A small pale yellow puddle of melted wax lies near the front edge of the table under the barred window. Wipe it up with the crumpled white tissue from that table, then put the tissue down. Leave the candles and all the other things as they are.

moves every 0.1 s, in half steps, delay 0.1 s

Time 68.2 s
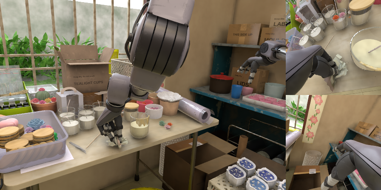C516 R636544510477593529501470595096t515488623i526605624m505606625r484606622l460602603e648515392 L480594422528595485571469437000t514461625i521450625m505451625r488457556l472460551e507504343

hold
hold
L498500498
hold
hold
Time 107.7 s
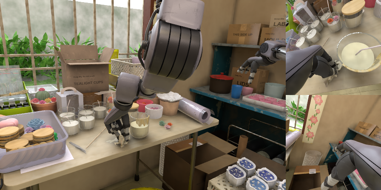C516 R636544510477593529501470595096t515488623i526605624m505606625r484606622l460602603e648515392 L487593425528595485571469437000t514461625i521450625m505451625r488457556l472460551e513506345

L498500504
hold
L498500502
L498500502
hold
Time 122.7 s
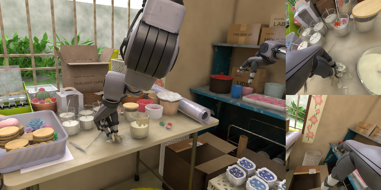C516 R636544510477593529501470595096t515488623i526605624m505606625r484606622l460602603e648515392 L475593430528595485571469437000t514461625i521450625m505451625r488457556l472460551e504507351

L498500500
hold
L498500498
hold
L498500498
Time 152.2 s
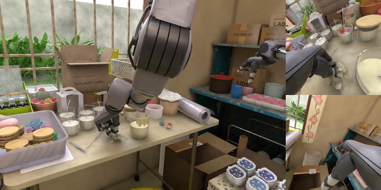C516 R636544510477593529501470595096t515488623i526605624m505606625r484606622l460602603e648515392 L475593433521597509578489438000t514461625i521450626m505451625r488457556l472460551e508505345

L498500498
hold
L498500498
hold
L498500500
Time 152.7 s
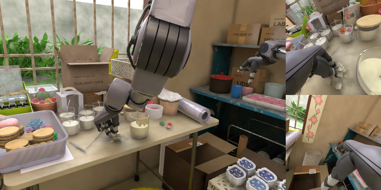C516 R636544510477593529501470595096t515488623i526605624m505606625r484606622l460602603e648515392 L475593432521597509578489438000t514461625i521450626m505451625r488457556l472460551e508505345

L498500500
hold
L498500498
hold
hold
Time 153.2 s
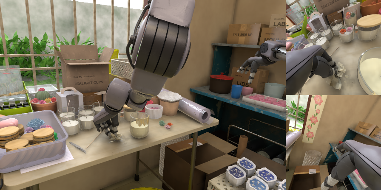C516 R636544510477593529501470595096t515488623i526605624m505606625r484606622l460602603e648515392 L474593432521597509578489438000t514461625i521450626m505451625r488457556l472460551e507505345

hold
L498500498
hold
hold
hold
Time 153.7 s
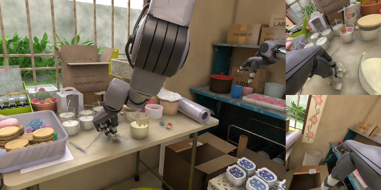C516 R636544510477593529501470595096t515488623i526605624m505606625r484606622l460602603e648515392 L474593432521597509578489438000t514461625i521450626m505451625r488457556l472460551e507505344

L498500498
hold
hold
L498500500
hold
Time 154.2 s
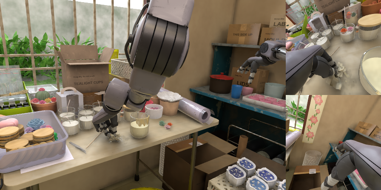C516 R636544510477593529501470595096t515488623i526605624m505606625r484606622l460602603e648515392 L474593432521597509578489438000t514461625i521450626m505451625r488457556l472460551e507505344

L498498498
hold
hold
hold
hold
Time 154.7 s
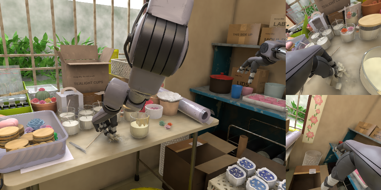C516 R636544510477593529501470595096t515488623i526605624m505606625r484606622l460602603e648515392 L473593431521597509578489438000t514461625i521450626m505451625r488457556l472460551e506504344

hold
L502492502
L506482504
L521482511
L535490520
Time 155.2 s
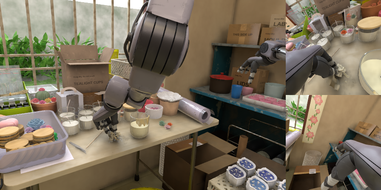C516 R636544510477593529501470595096t515488623i526605624m505606625r484606622l460602603e648515392 L474591432521597509578490438000t514461625i521450626m505451625r488457556l472460551e506504343

L536502528502498500500
L521514525
L507518518
L501514512
hold
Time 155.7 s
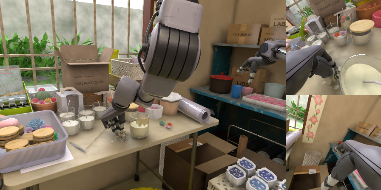C516 R636544510477593529501470595096t515488623i526605624m505606625r484606622l460602603e648515392 L480593438521597510578490438000t514461625i521450626m505451625r488457556l472460551e513508348

L500502500
hold
hold
hold
hold
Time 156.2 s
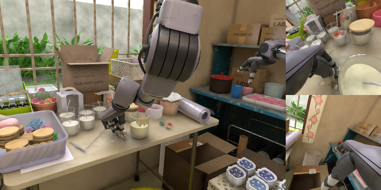C516 R636544510477593529501470595096t515488623i526605624m505606625r484606622l460602603e648515392 L480593438521597510578490438000t514461625i521450626m505451625r488457556l472460551e513508349

L498500502
hold
hold
hold
hold
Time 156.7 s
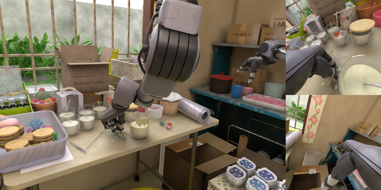C516 R636544510477593529501470595096t515488623i526605624m505606625r484606622l460602603e648515392 L480593438521597510578490438000t514461625i521450626m505451625r488457556l472460551e513508349

L500500502
hold
hold
hold
hold
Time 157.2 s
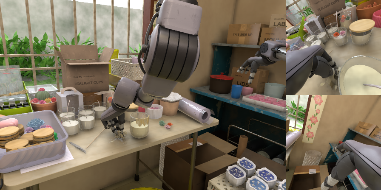C516 R636544510477593529501470595096t515488623i526605624m505606625r484606622l460602603e648515392 L480593439521597510578490438000t514461625i521450626m505451625r488457556l472460551e513508349

L500500502
hold
hold
hold
hold
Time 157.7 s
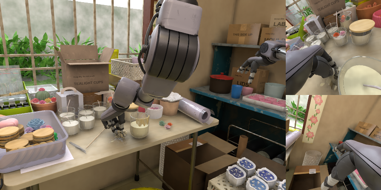C516 R636544510477593529501470595096t515488623i526605624m505606625r484606622l460602603e648515392 L480593439521597510578490438000t514461625i521450626m505451625r488457556l472460551e513508349

L500500502
hold
hold
hold
hold
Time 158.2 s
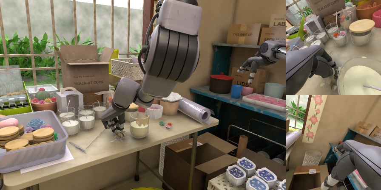C516 R636544510477593529501470595096t515488623i526605624m505606625r484606622l460602603e648515392 L480593439521597510578490438000t514461625i521450626m505451625r488457556l472460551e513508349

L500500502
hold
hold
hold
hold
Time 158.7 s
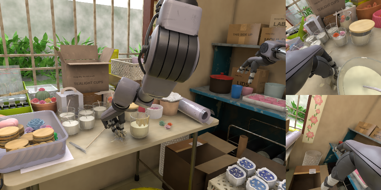C516 R636544510477593529501470595096t515488623i526605624m505606625r484606622l460602603e648515392 L480593439521597510578490438000t514461625i521450626m505451625r488457556l472460551e513509350

L498500502
hold
hold
hold
hold
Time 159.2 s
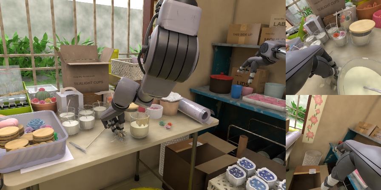C516 R636544510477593529501470595096t515488623i526605624m505606625r484606622l460602603e648515392 L480593440521597510578490438000t514461625i521450626m505451625r488457556l472460551e513509350

hold
L500500502
hold
hold
hold
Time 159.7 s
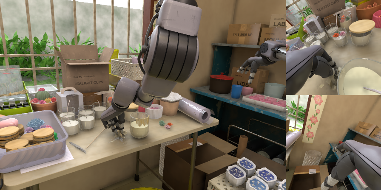C516 R636544510477593529501470595096t515488623i526605624m505606625r484606622l460602603e648515392 L480593440521597510578490438000t514461625i521450626m505451625r488457556l472460551e513509350

L498500502
hold
hold
hold
hold
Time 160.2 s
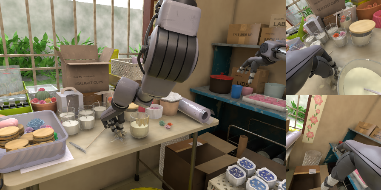C516 R636544510477593529501470595096t515488623i526605624m505606625r484606622l460602603e648515392 L479593440521597510578490438000t514461625i521450626m505451625r488457556l472460551e513509350

L500500502
hold
hold
hold
L498500502
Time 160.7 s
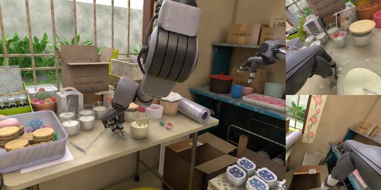C516 R636544510477593529501470595096t515488623i526605624m505606625r484606622l460602603e648515392 L479593440521597510578490438000t514461625i521450626m505451625r488457556l472460551e513509351

hold
hold
hold
hold
hold
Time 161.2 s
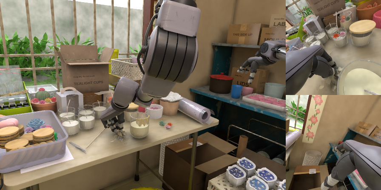C516 R636544510477593529501470595096t515488623i526605624m505606625r484606622l460602603e648515392 L479593441521597510578490438000t514461625i521450626m505451625r488457556l472460551e513509351

L498500498
L494500496
L494500494
L494500494
L494500494
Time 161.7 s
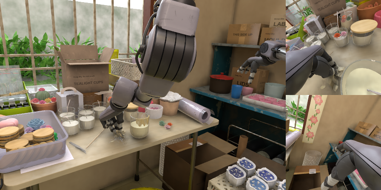C516 R636544510477593529501470595096t515488623i526605624m505606625r484606622l460602603e648515392 L478593440521597510578490438000t514461625i521450626m505451625r488457556l472460551e512509350

L494500494
L494500494
L494500494
L492500494
L494500494
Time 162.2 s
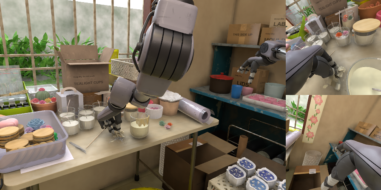C516 R636544510477593529501470595096t515488623i526605624m505606625r484606622l460602603e648515392 L477593438521597510578490438000t514461625i521450626m505451625r488457556l472460551e510508349

L494500494
L494500494
L494500494
L494500494
L494500494
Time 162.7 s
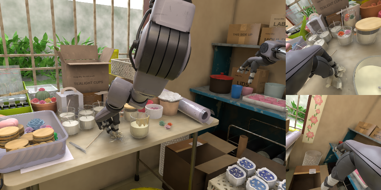C516 R636544510477593529501470595096t515488623i526605624m505606625r484606622l460602603e648515392 L475593437521597510578490438000t514461625i521450626m505451625r488457556l472460551e509507348

L494500494
L494500494
L494500494
L494500494
L496500494
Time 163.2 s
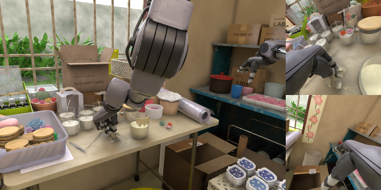C516 R636544510477593529501470595096t515488623i526605624m505606625r484606622l460602603e648515392 L473593435521597510578490438000t514461625i521450626m505451625r488457556l472460551e507506347

L496500494
L494500494
L494500494
L494500494
hold
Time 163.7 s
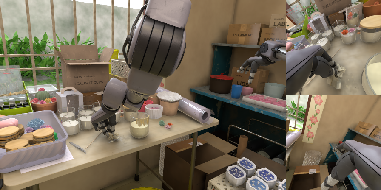C516 R636544510477593529501470595096t515488623i526605624m505606625r484606622l460602603e648515392 L472593434521597510578490439000t514461625i521450626m505451625r488457556l472460551e506505346

hold
hold
hold
hold
hold
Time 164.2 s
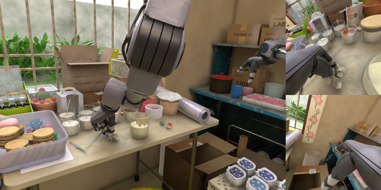C516 R636544510477593529501470595096t515488623i526605624m505606625r484606622l460602603e648515392 L471593433521597510578490438000t514461625i521450626m505451625r488457556l472460551e505505346

L498500498
hold
hold
hold
hold
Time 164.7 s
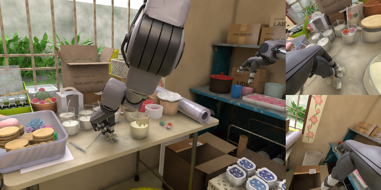C516 R636544510477593529501470595096t515488623i526605624m505606625r484606622l460602603e648515392 L471593433521597510578490438000t514461625i521450626m505451625r488457556l472460551e505505346

L498500498
hold
L498500498
hold
hold
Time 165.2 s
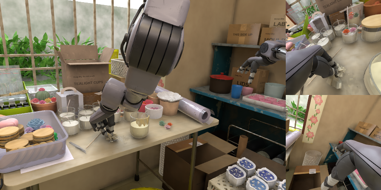C516 R636544510477593529501470595096t515488623i526605624m505606625r484606622l460602603e648515392 L471593433521597510578490438000t514461625i521450626m505451625r488457556l472460551e505505346

L498500498
hold
hold
L500500498
hold
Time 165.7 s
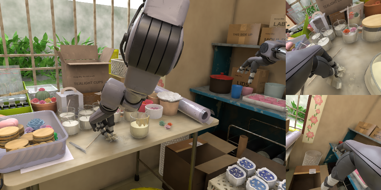C516 R636544510477593529501470595096t515488623i526605624m505606625r484606622l460602603e648515392 L470593433521597510578490438000t514461625i521450626m505451625r488457556l472460551e504505345

L498500498
hold
hold
L500500498
L498500498
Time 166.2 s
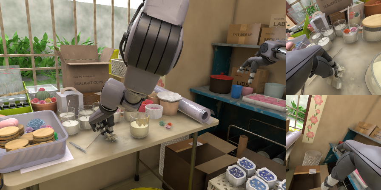C516 R636544510477593529501470595096t515488623i526605624m505606625r484606622l460602603e648515392 L470593432521597510578490438000t514461625i521450626m505451625r488457556l472460551e504504345

hold
hold
L500500498
hold
L498500498
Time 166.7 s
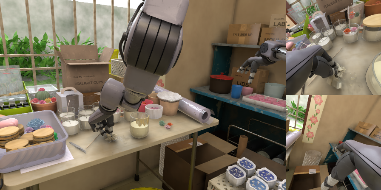C516 R636544510477593529501470595096t515488623i526605624m505606625r484606622l460602603e648515392 L470593432521597510578490439000t514461625i521450626m505451625r488457556l472460551e504504345

hold
hold
L500502498
hold
L498500498
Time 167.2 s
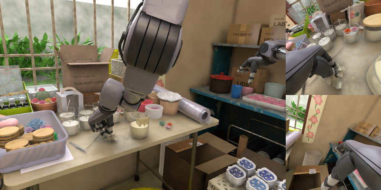C516 R636544510477593529501470595096t515488623i526605624m505606625r484606622l460602603e648515392 L470593432521597510578490438000t514461625i521450626m505451625r488457556l472460551e504504345

hold
L498500498
L500500498
L500500498
hold
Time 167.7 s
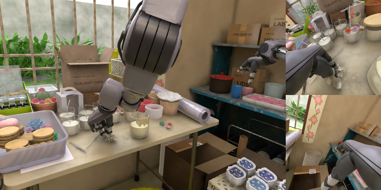C516 R636544510477593529501470595096t515488623i526605624m505606625r484606622l460602603e648515392 L469593431521597510578490439000t514461625i521450626m505451625r488457556l472460551e503504344

L498500498
hold
hold
L500502498
hold
